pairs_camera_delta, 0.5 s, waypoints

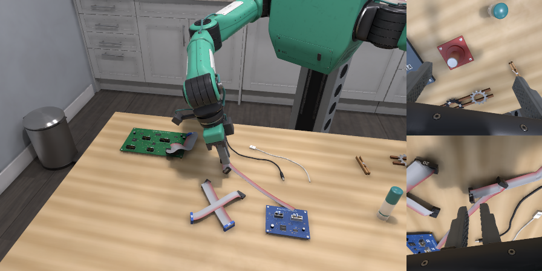R 61 59 812, 31 79 53, 7 -58 81, 16. L 517 26 641, 1 79 61, -71 -43 56, 110. Camera 603, -1 -79 -61

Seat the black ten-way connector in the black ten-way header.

R: position x=+0 y=+16 z=+10 rotation rx=-3.7 ry=+10.2 rz=-11.1 | L: position x=+0 y=+0 z=+0
